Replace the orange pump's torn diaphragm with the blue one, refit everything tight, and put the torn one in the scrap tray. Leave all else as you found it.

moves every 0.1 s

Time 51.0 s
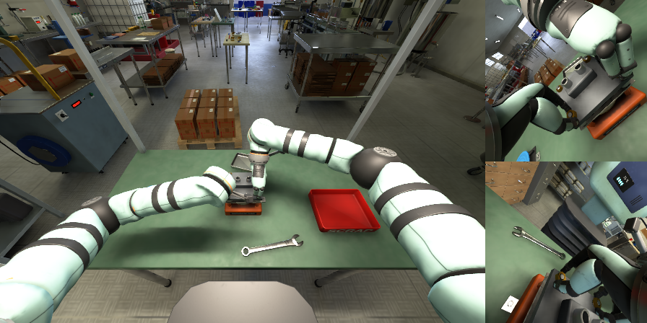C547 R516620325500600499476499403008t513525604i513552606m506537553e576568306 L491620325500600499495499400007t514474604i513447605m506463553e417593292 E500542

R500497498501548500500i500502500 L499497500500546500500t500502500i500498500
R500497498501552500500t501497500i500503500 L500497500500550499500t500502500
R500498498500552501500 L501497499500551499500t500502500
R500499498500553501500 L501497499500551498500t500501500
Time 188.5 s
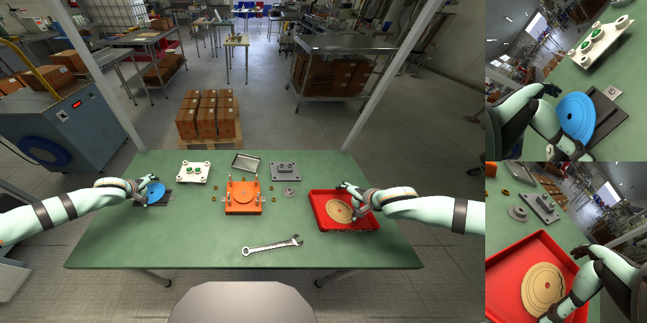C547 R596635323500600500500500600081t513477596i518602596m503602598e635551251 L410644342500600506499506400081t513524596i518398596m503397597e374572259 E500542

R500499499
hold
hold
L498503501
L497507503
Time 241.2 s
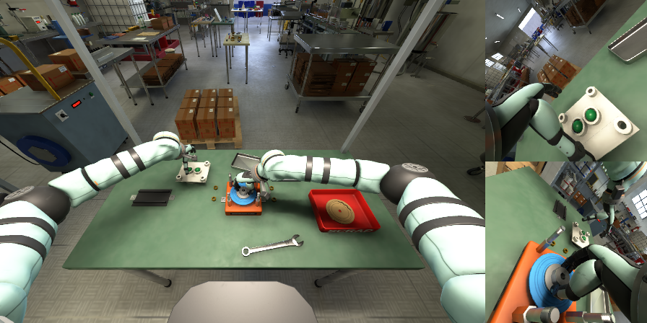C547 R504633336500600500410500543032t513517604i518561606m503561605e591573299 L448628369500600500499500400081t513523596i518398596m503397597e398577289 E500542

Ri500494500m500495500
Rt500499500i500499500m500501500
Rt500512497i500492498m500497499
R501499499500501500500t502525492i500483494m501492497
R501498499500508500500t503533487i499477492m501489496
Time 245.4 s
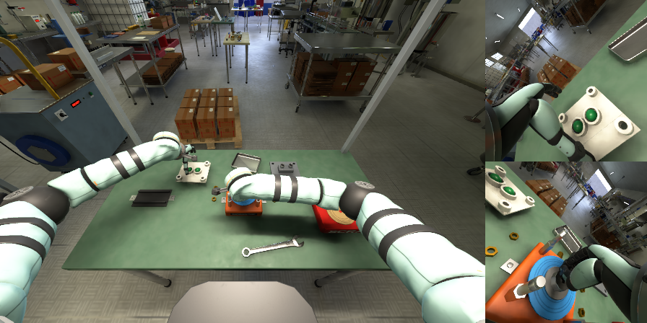C547 R503632336500600501516499599000t519547594i518555604m504558605e574588297 L448628368500600500499500400081t513523596i518398596m503397597e398577288 E500542

Rt493466511i499511501m500508501
Rt493464509i500510501m500507501
Rt493462506i500505500m500503500
Rt492461504i500501500
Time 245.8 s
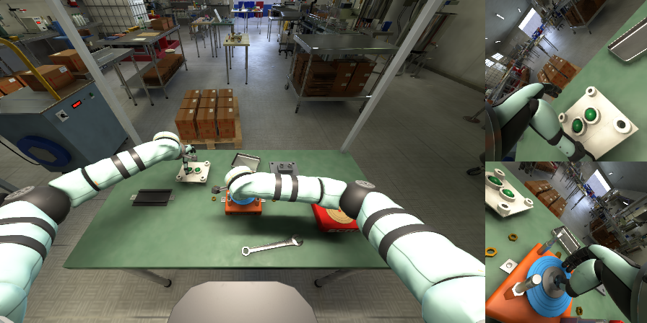C547 R503631337500600501517499599023t516530601i518566605m504565605e573588299 L448628369500600500499500400081t513523596i518398596m503397597e398578290 E500542

Rt492460502i500499500
Rt493462500
Rt494465498
Rt500495500
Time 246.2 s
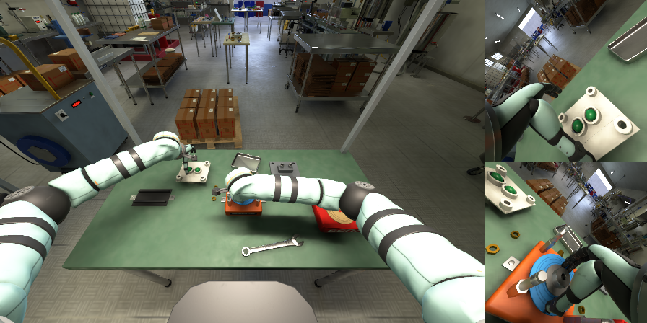C547 R503633336500600500517500599059t509493602i518565605m504565605e573588298 L448628369500600500499500400081t513523596i518398596m503397597e398577289 E500542

Rt503516502
Rt504520502
Rt503514500
hold
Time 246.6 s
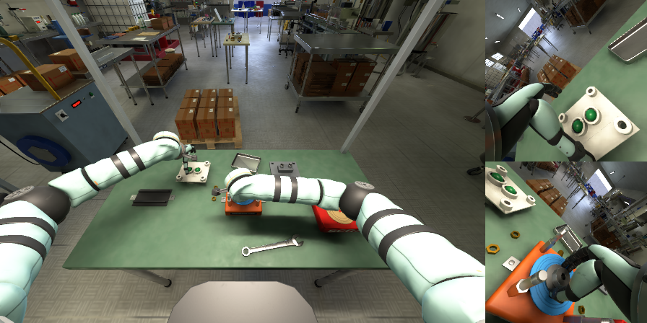C547 R503633336500600500516500599040t513512604i518565605m504565605e573588298 L448628369500600500499500400081t513523596i518398596m503397597e398577289 E500542

R501498499t500499500i500504500m500504500 Lt500499501i500501501m500501501
R502488499500502500500t500497500 L504498500500504500500t500494504i500506505m500506505
R503474499 L508498501500508500500t500489507i500511508m500511508
R506462502500501500500 L507498501500506500500t500490506i500513508m500512507
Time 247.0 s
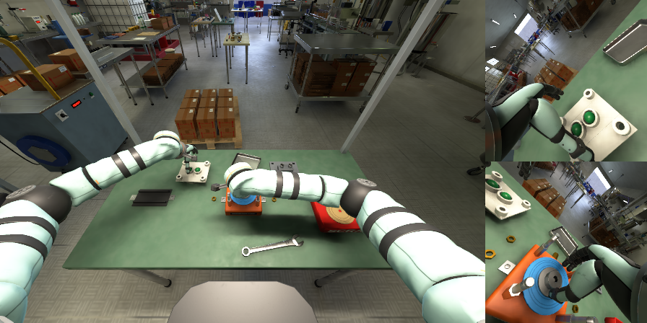C547 R504625336500600500518500598046t512510604i518568605m504568605e573587299 L450628370500600500492500400081t513516601i518404601m503405603e399577290 E500542

R510455506m500501500 Li500515505m500513504
R521463515500498500500 Lt500492503i500515503m500513501
R533479524500496500500 Lt500488502i500512501m500512500
R540492530500495500500 Lt500488502i500508499m500512500
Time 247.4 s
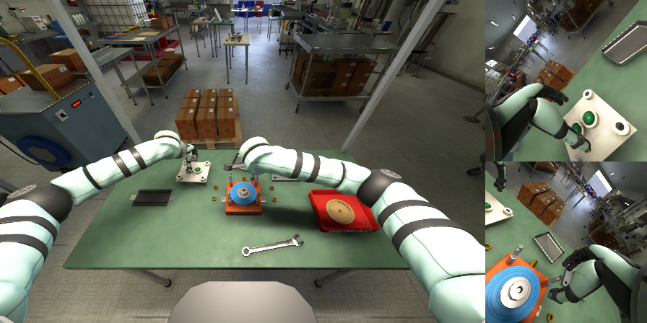C547 R515613345500600500514500599046t513510604i518568605m504569605e581579301 L450628370500600500491500400070t513505605i518423606m503421605e399577290 E500542

R542498532500495500500 Lt500490500i500508499m500512500
R541504531500496500500 Lt500489500i500510500m500512501
R540510531500496500500 Lt500490500i500505500m500505500
R538517529501496500500 Lt500489500i500505500m500505500
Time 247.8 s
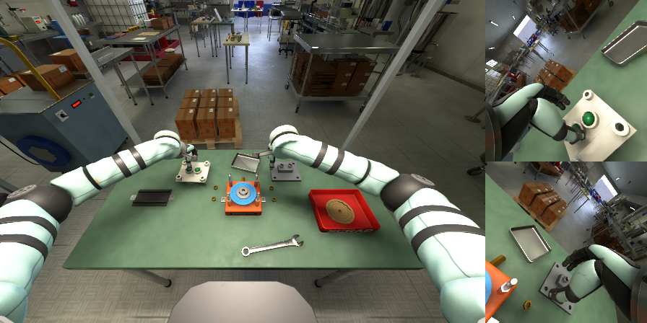C547 R533616359500600499508501600046t513510604i518569605m504569605e593578296 L450628370500600500491500400048t513492605i518432606m503432605e399577290 E500542

R537521528501496500500 Lt500497500
R536524527500496500500 Lt500501500i500501500m500501500
R534524527500496500500 Lt500498500i500501500m500501500
R526522520501497500500 Lt500491499i500506499m500503499
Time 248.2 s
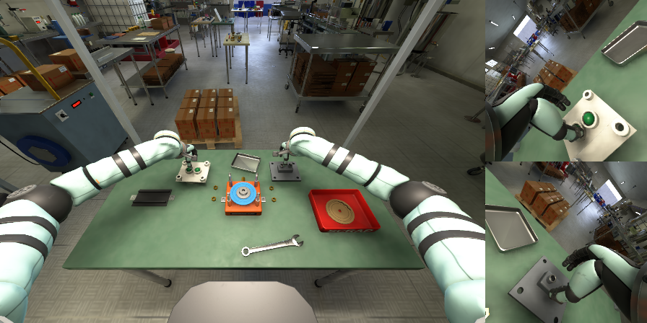C547 R548627371500600499501501600046t513510604i518569605m504569605e598580293 L450628370500600500491500400042t513489605i518434605m503434605e399577290 E500542

R515518511 Lt500499500i500501500m500501500
R507511504 Lt500499500
R502503500500499500500
hold
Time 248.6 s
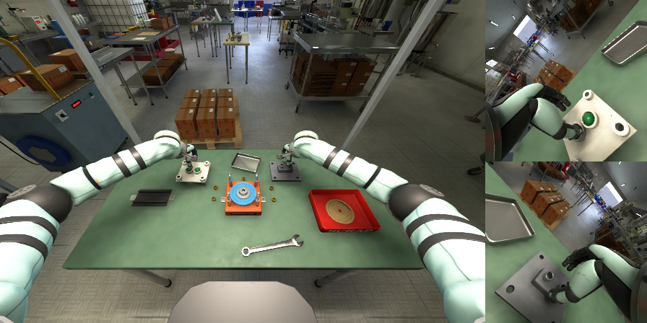C547 R551631374500600500500500600046t513510604i518569605m504569605e598582292 L450628370500600500491500400039t513486605i518435605m503435605e399577290 E500542

hold
hold
R502508498 L496506499
R503517498 L493515499
R503521499 L494521499500501500500
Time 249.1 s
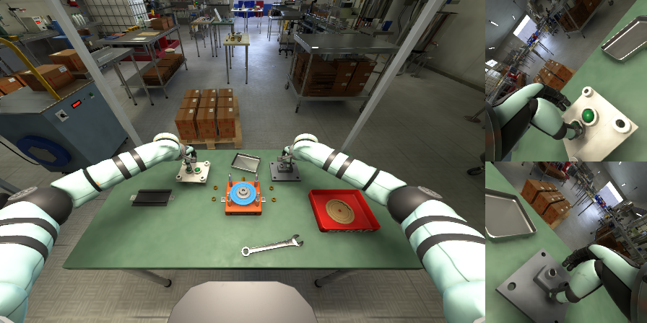C547 R552635374500600500500500600046t513510604i518569605m504569605e598584291 L448632370500600500491500400039t513486605i518435605m503435605e399579289 E500542

R502523498 L496523499
R500518498e495505500 L499518499
R500510499 L500511499
R500504499
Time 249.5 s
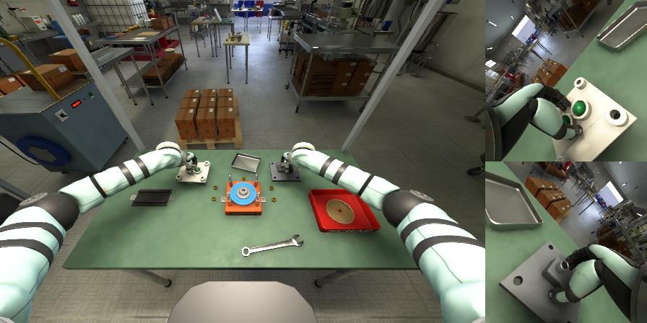C547 R552644373500600500500500600046t513510604i518569605m504569605e596586291 L447640370500600500490500401039t513486605i518435605m503435605e400583288 E500542

L500500498501499500500
hold
L500498499500500500500
hold
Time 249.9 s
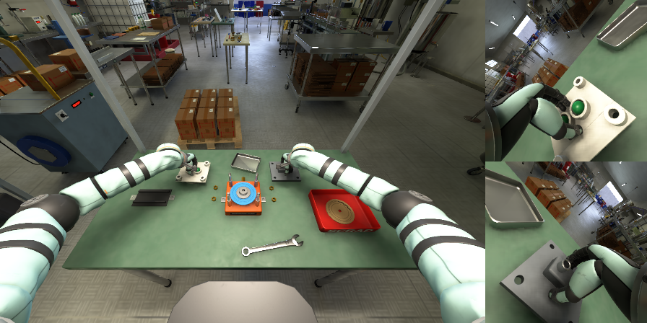C547 R552644373500600500500500600046t513510604i518569605m504569605e596587291 L447640370500600500491500400039t513486605i518435605m503435605e400583288 E500542

hold
Lt500497500i500503500m500503500
Lt500495500i500505500m500505500
Lt500495500i500505500m500505500
Lt500495500i500505500m500505500
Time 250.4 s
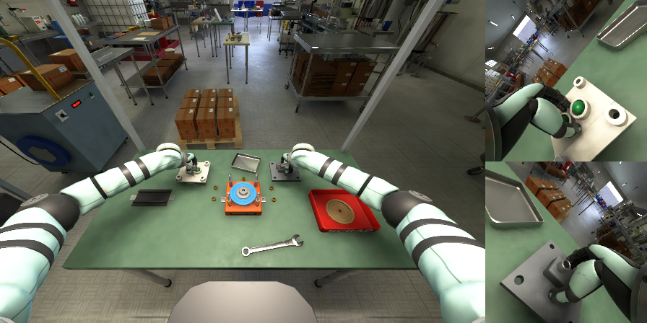C547 R552644373500600500500500600046t513510604i518569605m504569605e596587291 L447640370500600500491500400031t513483605i518439605m503439605e400583288 E500542

Lt500495500i500505500m500505500
Lt500495500i500506500m500505500
Lt500495500i500506500m500501500
Lt500498500i500506500m500499500
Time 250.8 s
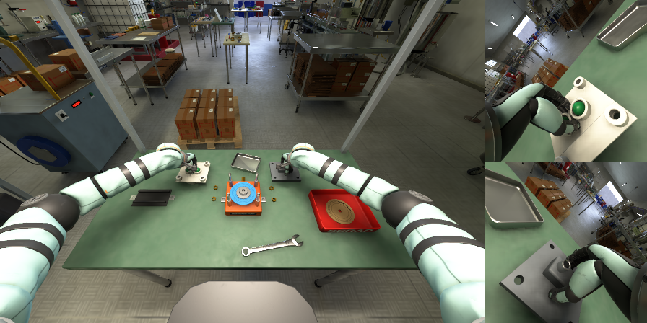C547 R552644373500600500500500600046t513510604i518569605m504569605e596587290 L447640370500600500491500400021t513478605i518445606m503443606e400583288 E500542

Li500502500m500501500
Lt500491497i500506498m500505498
Lt501484495i500510496m500507498
Lt501483495
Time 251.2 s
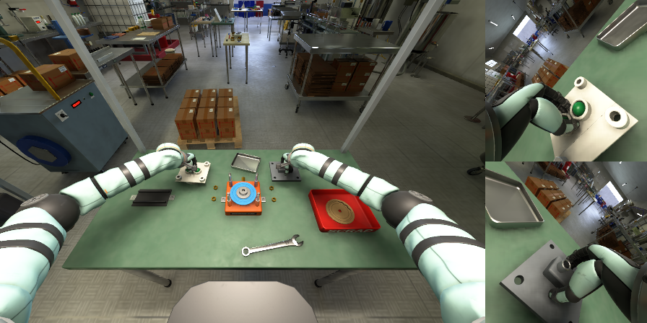C547 R552644373500600500500500600046t513510604i518569605m504569605e596587290 L447641370500600500491500400017t513476604i518448605m503444605e400583288 E500542

Li499509497m500507498
L500497499
L500492499
L501485499
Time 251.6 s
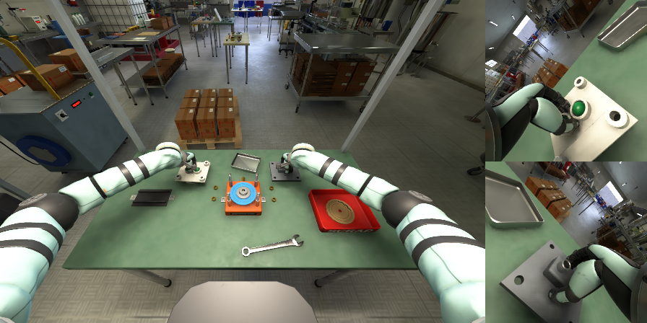C547 R552644373500600500500500600046t513510604i518569605m504569605e596587290 L447639370500600500491500400016t514475604i517449605m503444605e400583288 E500542

L502473498t500485495
L505464496t500484494
L515459490t500481493i500510496m501508497
R501498499 L524458485t501480493i500511496m501509497
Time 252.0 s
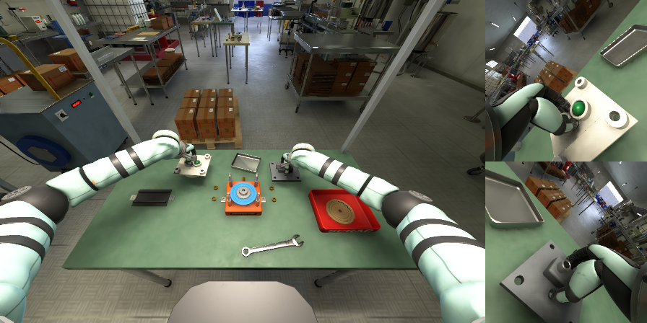C547 R552644373500600500500500600046t513510604i518569605m504569605e596587290 L452624367500600501491501400016t513475604i517449605m504444606e398577289 E500542

L528459483500499500500t501479492i500512495m500510496
L531461482
L532463481i500511496e510482514
L534466480499499500500
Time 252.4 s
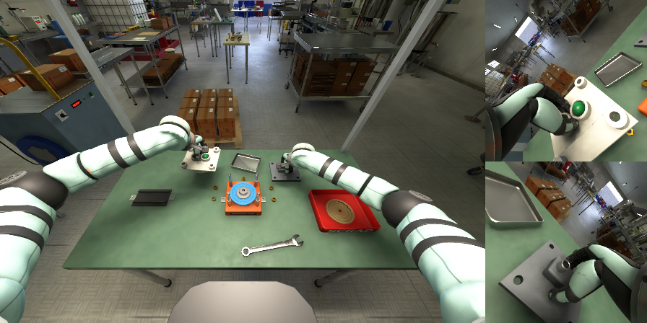C547 R552644373500600500500500600046t513510604i518569605m504569605e596587290 L465608359500600501492501400015t514475604i517450604m503444605e400570293 E500542

L538477477
L542488475500499500500
L544495474500499500500
L544497474500499500500
